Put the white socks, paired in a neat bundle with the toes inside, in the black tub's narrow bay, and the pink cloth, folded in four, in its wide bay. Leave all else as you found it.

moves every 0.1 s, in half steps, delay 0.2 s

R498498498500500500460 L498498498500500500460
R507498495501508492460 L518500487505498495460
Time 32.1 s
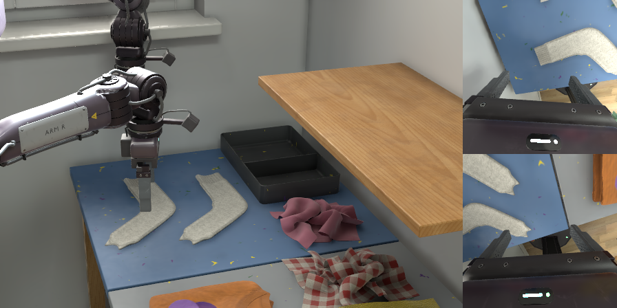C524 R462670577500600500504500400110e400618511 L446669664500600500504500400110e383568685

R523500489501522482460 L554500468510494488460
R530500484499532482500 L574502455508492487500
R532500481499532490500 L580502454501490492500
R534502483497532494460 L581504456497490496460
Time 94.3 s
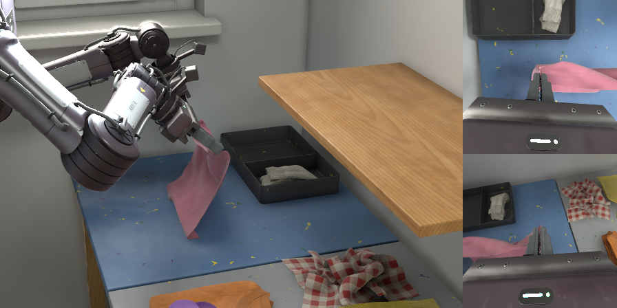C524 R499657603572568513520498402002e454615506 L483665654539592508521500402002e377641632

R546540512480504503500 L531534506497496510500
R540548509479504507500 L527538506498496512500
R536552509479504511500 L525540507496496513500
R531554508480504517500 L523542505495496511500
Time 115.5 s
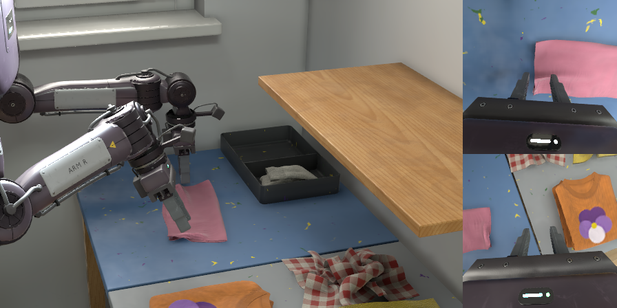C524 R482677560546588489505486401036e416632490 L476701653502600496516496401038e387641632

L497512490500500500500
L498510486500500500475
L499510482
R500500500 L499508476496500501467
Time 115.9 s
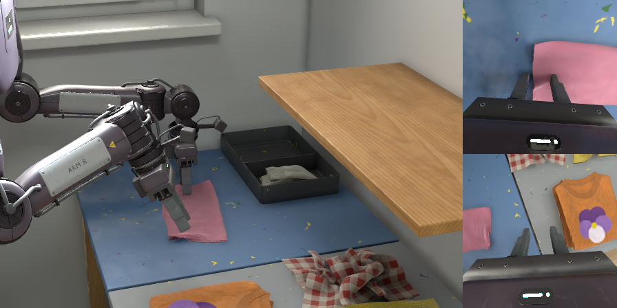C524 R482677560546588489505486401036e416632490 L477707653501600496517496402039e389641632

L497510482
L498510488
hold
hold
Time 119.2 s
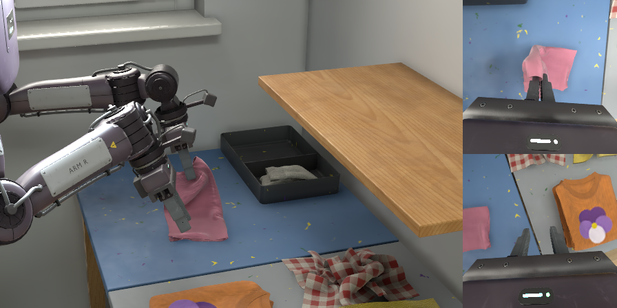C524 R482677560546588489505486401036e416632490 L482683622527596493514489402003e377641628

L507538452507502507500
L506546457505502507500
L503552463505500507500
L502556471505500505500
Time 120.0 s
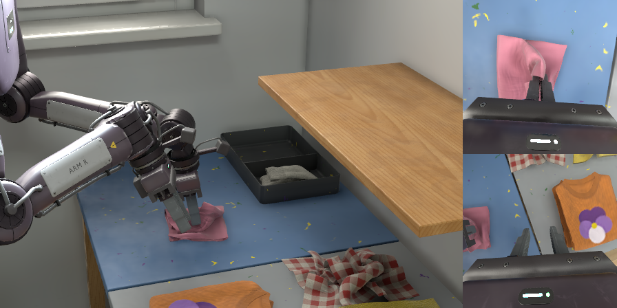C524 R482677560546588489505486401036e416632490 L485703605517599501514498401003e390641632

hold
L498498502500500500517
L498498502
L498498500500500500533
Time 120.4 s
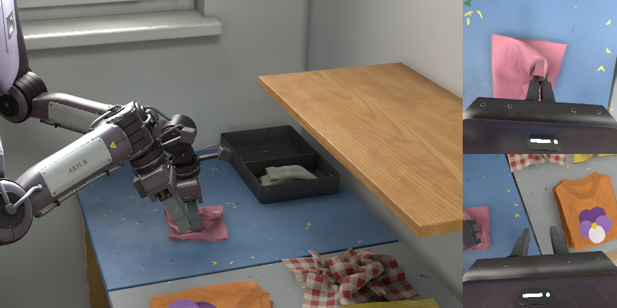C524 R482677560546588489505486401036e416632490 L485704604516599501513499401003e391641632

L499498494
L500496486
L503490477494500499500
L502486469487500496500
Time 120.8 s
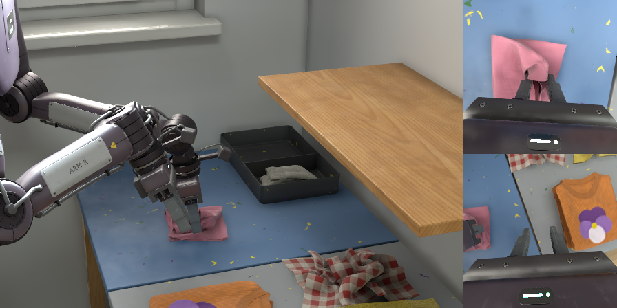C524 R482677560546588489505486401036e416632490 L485704603516599501513499401035e391641632

L494486460483502494500
L485488454481502493500
L484486456483502492500
L485484466487500496500
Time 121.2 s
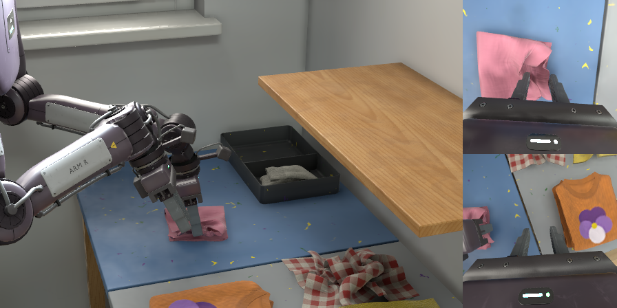C524 R482677560546588489505486401036e416632490 L485701595519598491512489401036e387641625

L492468485
L495452507498500500506
L492458546505500505500
L491474582513498508500
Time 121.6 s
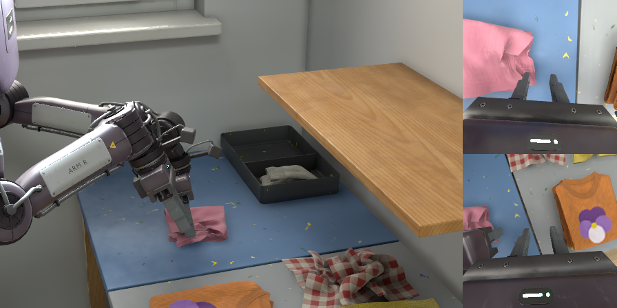C524 R482677560546588489505486401036e416632490 L482697589521596484512481403036e383640622

L494490600516496510500
L498502601516496512500
L498508599516496512500
L499510593514496510500
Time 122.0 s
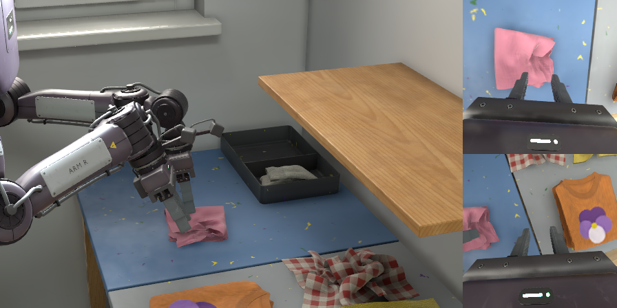C524 R482677560546588489505486401036e416632490 L482691604516598491514489402042e384641628

L500506557509498507500
L497502519
hold
L498498498
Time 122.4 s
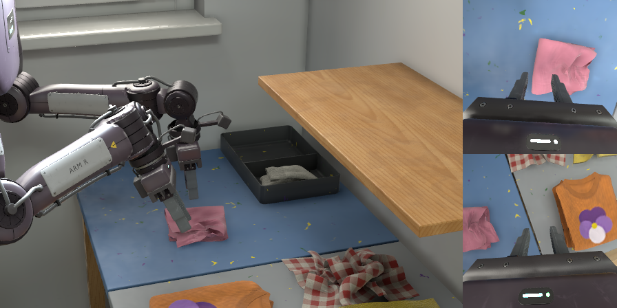C524 R482677561546588489505486401036e416632490 L482693623509600501517499401042e387641633

hold
hold
L500536500494506499500
L500568502490512497500
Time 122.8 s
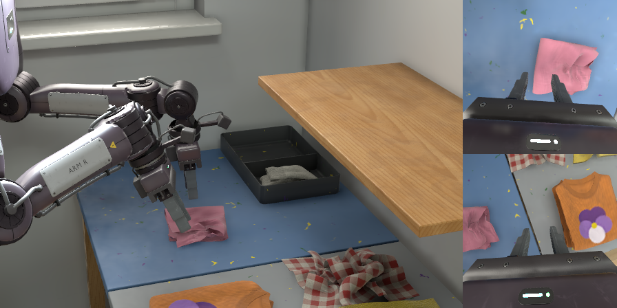C524 R482677560546588489505486401036e416632490 L482693623509600501517500401042e387641634

L498560500492508499500
L498534498
L498524500
L498520500500500500486
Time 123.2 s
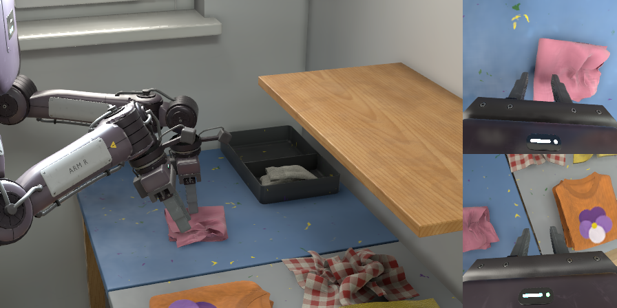C524 R482677560546588489505486401036e416632490 L482703623509599496511495401042e387641629

L497512496
L499508492500500500472
L499510490
L499508490500500500464
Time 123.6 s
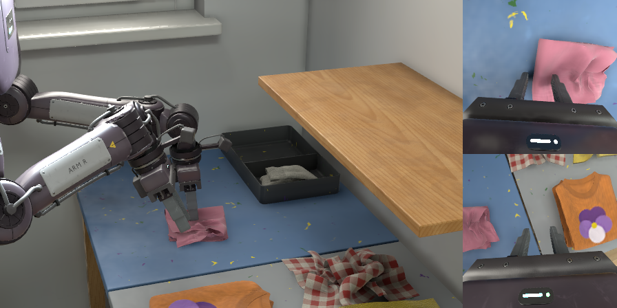C524 R482677560546588489505486401036e416632490 L482706623509599496512495401042e388641629

L497510492
L495510495
L495510495
hold
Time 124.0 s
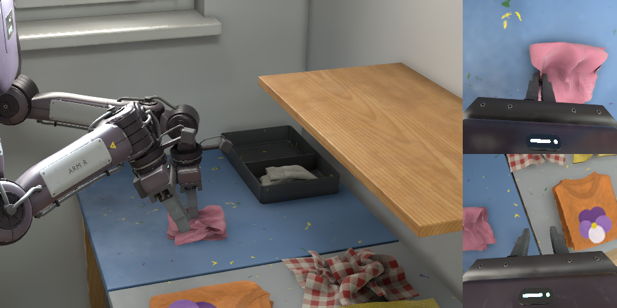C524 R482677560546588489505486401036e416632490 L483706620510599495511494401004e388641629

hold
L495504497
L496466486
L497428478
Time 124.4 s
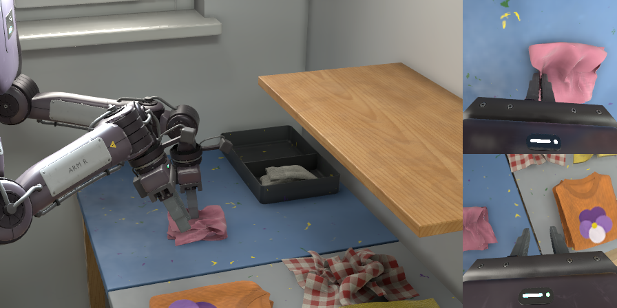C524 R482677561546588489505486401036e416632490 L483706620510599496511495401004e388641629

L498442484
L497478494
hold
hold
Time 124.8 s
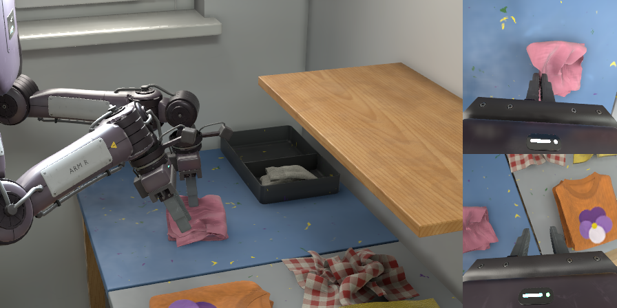C524 R482677560546588489505486401036e416632490 L483697617510599496511495401003e387641629

L500492502500500498500
L510456503499498490500
L521418503499494480500
L528404512499494478500
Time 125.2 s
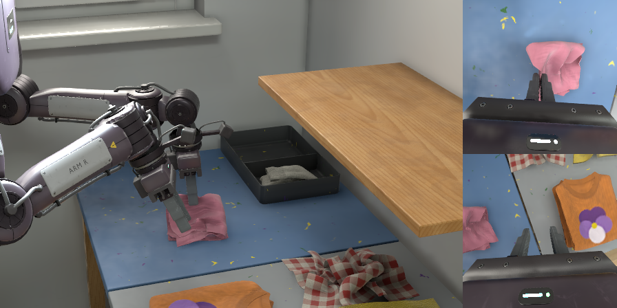C524 R482677560545588489505486401036e416632490 L483696617510599496511494401003e387641629

L534410528499494478500
L540430551499494480500
L545450572502492486500
L546462582503492490500
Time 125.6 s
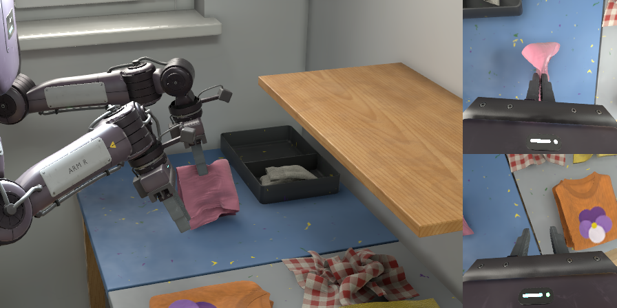C524 R482677560546588489505486401036e416632490 L489677620526597495514491401003e387641630

L545468587503494494500
L547472586505494495500
L550472584503492495500
L561478576502492500500
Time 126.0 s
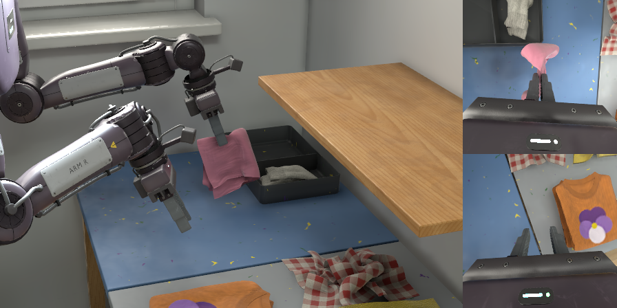C524 R482677560546588489505486401036e416632490 L500668637534594498519491402003e394640630

L573488562503494506500
L584498553501494510500
L588508548499492510500
L581524547501492506500
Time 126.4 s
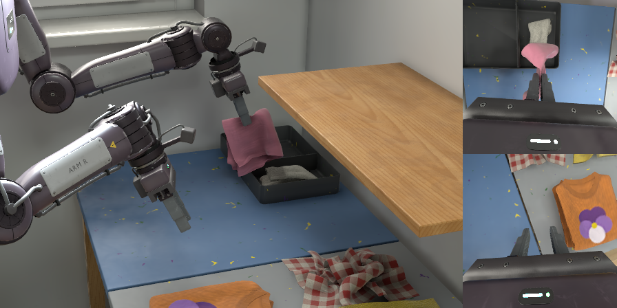C524 R482677561546588489505486401036e416632490 L515663653533594502524493403003e411635635

L568540549502494502500
L529542550504496497500
L493538553507498493500
L476538558509498491500
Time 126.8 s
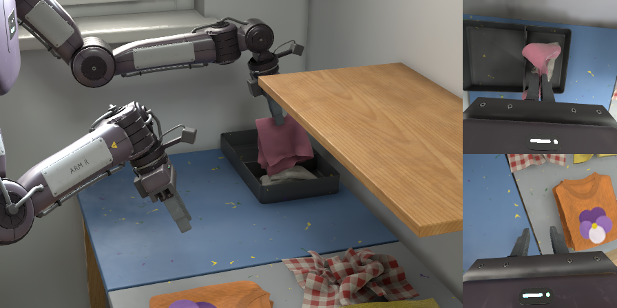C524 R482677560546588489505486401036e416632490 L533669664527596503529495404003e430622642

L476538558507498491500
L478536558509498493500
L480536555511498494500
L478534556511498494500
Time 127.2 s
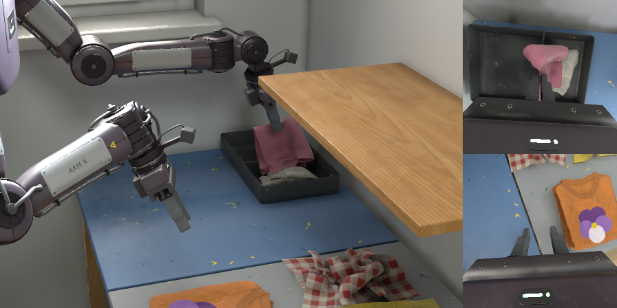C524 R482677561546588489505486401036e416632490 L531678677532594508530498405003e426625646

L478532558511498494500
L476532560513498494500
L478530558515498494500
L480536555516498496500
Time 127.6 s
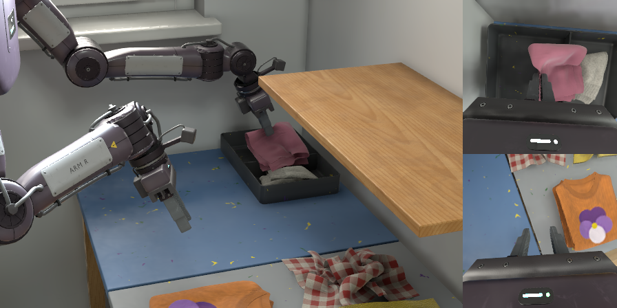C524 R482677561546588489505486401036e416632490 L527686690536592516531505405003e421627650

L483540549516498496500
L487550536516496496500
L489556520516496496500
L493534509
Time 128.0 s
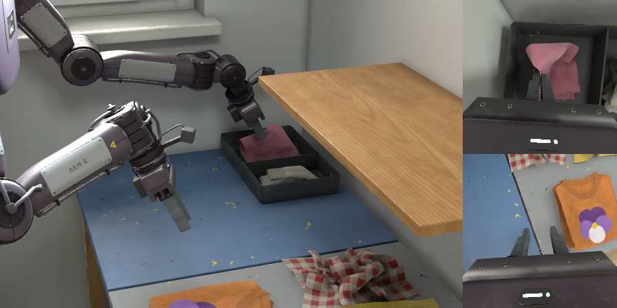C524 R482677561546588489505486401036e416632490 L523694702539588527533514406003e418627655

L496508501
hold
hold
hold
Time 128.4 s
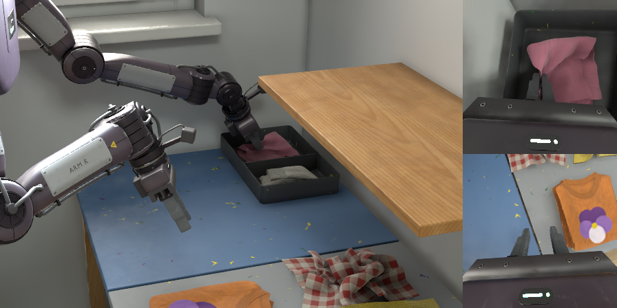C524 R482677561546588489505486401036e416632490 L522702705541585533534520408003e419626655

hold
L497498496
hold
L495498497
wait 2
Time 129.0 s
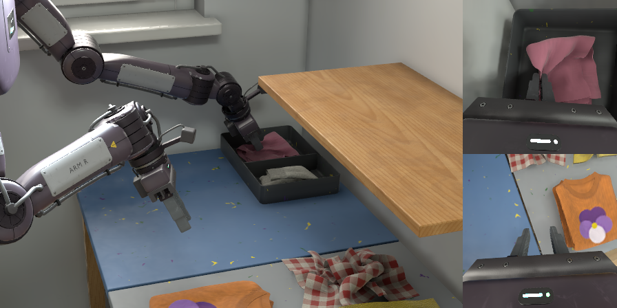C524 R482677561546588489505486401036e416632490 L522702705540585533534519408003e419627655

hold
L498496498502500500517
L498494498502500500529
L497496505
L495496511500500500531
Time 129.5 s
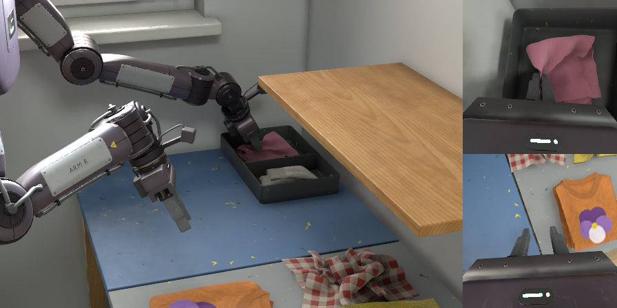C524 R482677561546588489505486401036e416632490 L522702705540585534534520408003e419627655

L493494511
L493490509
L486470498
L479448481498500500540
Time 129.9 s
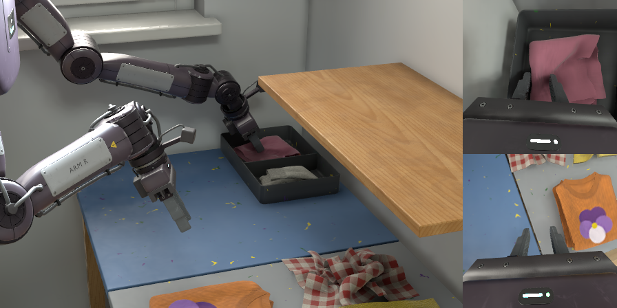C524 R482677561546588489505486401036e416632490 L521702707540585534534520408034e418627656

L479438454491500505540
L483434436481502511532
L478440426480502513500
L467450424480502515500
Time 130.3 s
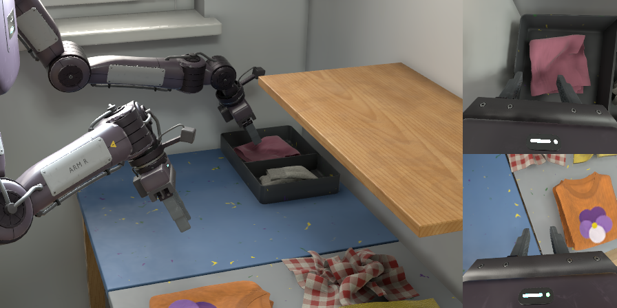C524 R482677561546588489505486401036e416632490 L517690701538588529534516407070e412631654

L453460426480502515500
L441468427482502515500
L435476426484502516500
L438480432484500516500
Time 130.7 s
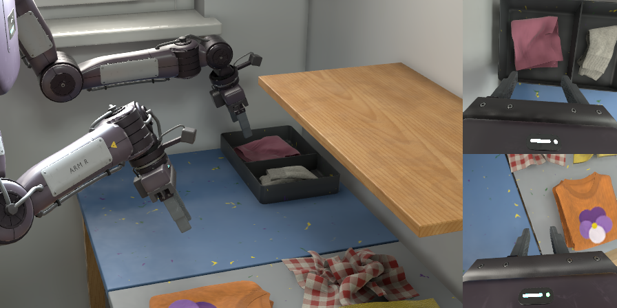C524 R482677561545588489505486401036e416632490 L509680685529595515531506405080e408634647

L462488459490500512500
L488498486
hold
L500500498
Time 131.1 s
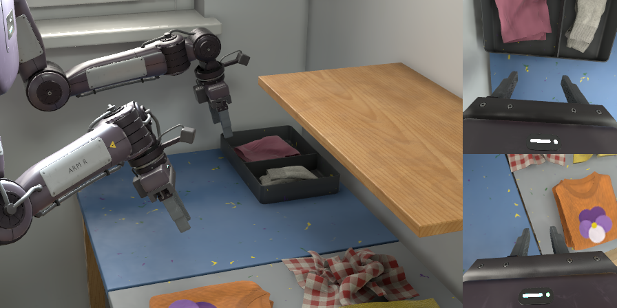C524 R482677560546588489505486401036e416632490 L498677674520598507530500405080e403637640

L498498498
hold
hold
hold
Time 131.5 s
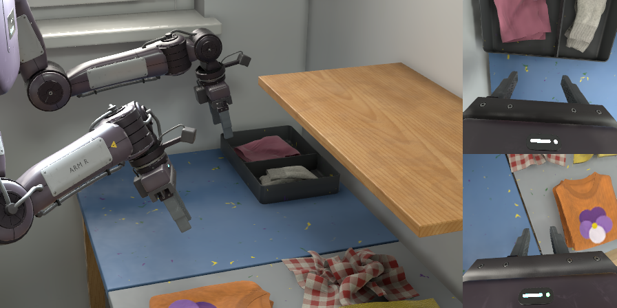C524 R482677561546588489505486401036e416632490 L499677674520598507530500405080e403637640

hold
hold
hold
hold
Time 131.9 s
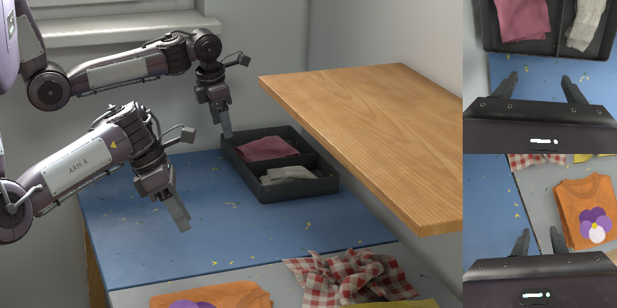C524 R482677561546588489505486401036e416632490 L499677674520598507530500405080e403637640

hold
hold
hold
hold
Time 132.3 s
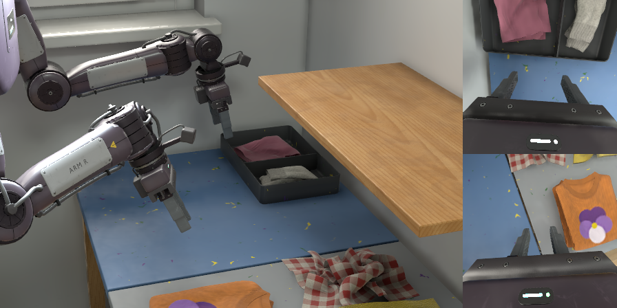C524 R482677561546588489505486401036e416632490 L499677674520598507530500405080e403637640

done
